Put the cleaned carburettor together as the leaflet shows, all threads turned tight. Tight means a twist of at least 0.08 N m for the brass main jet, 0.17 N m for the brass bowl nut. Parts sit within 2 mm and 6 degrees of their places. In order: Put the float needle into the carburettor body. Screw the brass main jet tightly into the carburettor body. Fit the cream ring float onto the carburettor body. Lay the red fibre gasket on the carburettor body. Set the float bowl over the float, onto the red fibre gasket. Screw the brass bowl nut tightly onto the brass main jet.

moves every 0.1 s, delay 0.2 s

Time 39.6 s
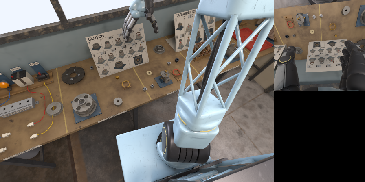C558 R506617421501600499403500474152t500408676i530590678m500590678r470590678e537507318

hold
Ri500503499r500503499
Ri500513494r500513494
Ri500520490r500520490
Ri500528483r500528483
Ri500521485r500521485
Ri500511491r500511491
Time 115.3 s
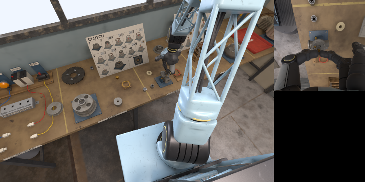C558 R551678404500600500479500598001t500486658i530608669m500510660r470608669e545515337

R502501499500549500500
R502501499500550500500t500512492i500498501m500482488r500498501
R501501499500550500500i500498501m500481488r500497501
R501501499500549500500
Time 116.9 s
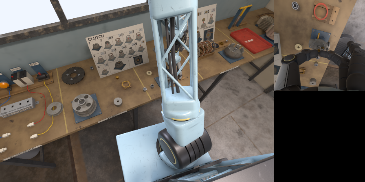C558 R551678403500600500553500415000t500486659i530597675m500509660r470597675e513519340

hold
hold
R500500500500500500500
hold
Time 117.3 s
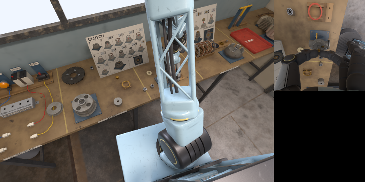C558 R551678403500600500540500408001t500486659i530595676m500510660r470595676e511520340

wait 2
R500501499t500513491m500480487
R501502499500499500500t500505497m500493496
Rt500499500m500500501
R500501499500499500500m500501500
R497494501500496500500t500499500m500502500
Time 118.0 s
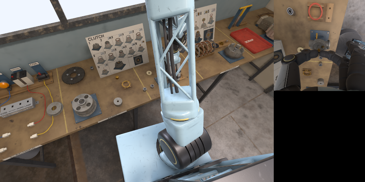C558 R551678403500600501541501409001t500485659i530595676m500509660r470595676e512520340

R493488504499489500500t500498500
R486489510500474499500t500497500i500506497m500504500r500505498
R479494515500460499500t500494500i500516491m500507500r500515492
R478498516500453500500t500492500i500520488m500509500r500517491
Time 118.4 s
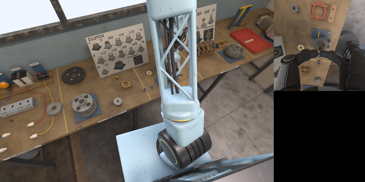C558 R549674405500600500552500415004t500484659i530595676m500511661r470595676e512519338

R479499515500451500500t500490500i500519488m500511500r500516490
R480500514500450500500t500489501i500515490m500511500r500514490
R479501514500450500500t500489500i500509493m500512499r500512491
R479504515500451500500t500489501i500505495m500511500r500509493
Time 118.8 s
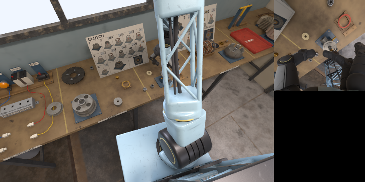C558 R540674411500600500595500469023t500475659i530617663m500522661r470613666e515518338

R479509515500454501500t500492500i500503497m500508500
R478521515500465501500r500502498
R479531515501478501500
R485536510501489500500t500500499
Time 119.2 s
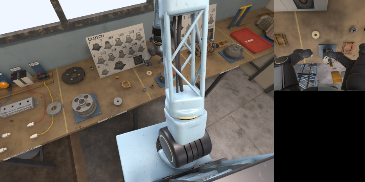C558 R530678419500600499590500543047t500464659i530624657m500534660r470624658e519521345

R492535505t500500499
R497529502
R499522501
R500512500
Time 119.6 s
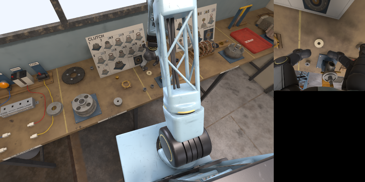C558 R525692422500600500585500552048t500463658i530624657m500535660r470624657e517528353

hold
hold
hold
R500509500
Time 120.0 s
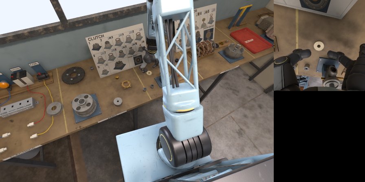C558 R525696422500600500586500552048t500463658i530624657m500535660r470624657e517531357

R500518501
R500522501
R500519501
R500515500
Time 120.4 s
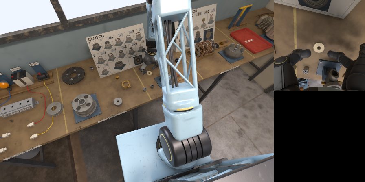C558 R525702422500600500586500552048t500463658i530624657m500535660r470624657e517535361

R500511500
R500506500
hold
R500500500
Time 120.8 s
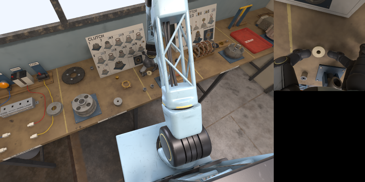C558 R525707423500600500586500552048t500463658i530624657m500535660r470624657e517538364

hold
Rt500501500m500498500
Rt500504500m500495500
hold
Rm500495500
Rt500504500m500495500
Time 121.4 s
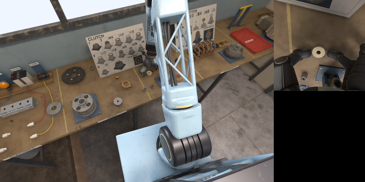C558 R525707423500600500586500552044t500465658i530624657m500532660r470624657e517538365

Rt500506500m500495500
Rm500495500
Rt500501500i500499501m500497499r500499501
Rt500501499i500495504m500495497r500494505
